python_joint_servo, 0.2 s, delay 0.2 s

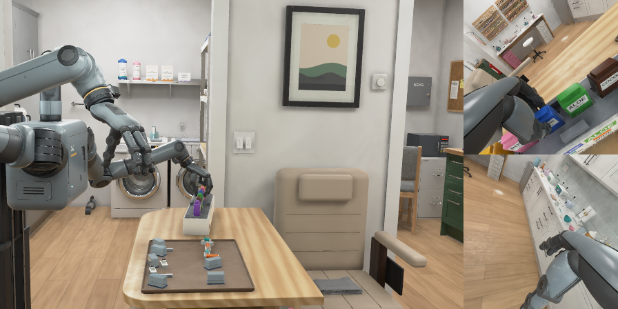R joints 93 145 -69 121 -81 81 -147, 349 -453 1260, 0 1 -100, 83 -56 0, 96, tips 17 -13 122, 29 106 123, 6 107 125, -18 107 121. L joints -1 53 26 92 64 -74 -18, 500 597 978, 4 -2 -100, -100 8 -4, 20, tips 17 -27 123, 25 -64 125, 6 -64 125, -14 -43 56. Torso joints 696. Base. Camera 520 -1507 1424, 5 99 -13, 100 -5 3
right.servo_j([1.632, 2.532, -1.205, 2.109, -1.412, 1.412, -2.566])
right.gripper.move(0.096)
right.move_thumb(0.017, -0.013, 0.122)
right.move_index(0.029, 0.106, 0.123)
right.move_middle(0.006, 0.107, 0.125)
right.move_ring(-0.018, 0.107, 0.121)
left.servo_j([-0.022, 0.930, 0.452, 1.612, 1.125, -1.284, -0.317])
left.gripper.move(0.020)
left.move_thumb(0.017, -0.027, 0.123)
left.move_index(0.025, -0.064, 0.125)
left.move_middle(0.006, -0.064, 0.125)
left.move_ring(-0.014, -0.043, 0.056)
torso.move(0.696)
base.move(0.000, 0.000, 0.000)

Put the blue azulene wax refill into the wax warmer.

right.servo_j([1.633, 2.534, -1.207, 2.109, -1.412, 1.411, -2.569])
left.servo_j([-0.018, 0.955, 0.473, 1.649, 1.136, -1.327, -0.278])
left.gripper.move(0.031)
left.move_thumb(0.016, -0.021, 0.123)
left.move_index(0.026, -0.071, 0.125)
left.move_middle(0.006, -0.072, 0.125)
left.move_ring(-0.014, -0.042, 0.058)
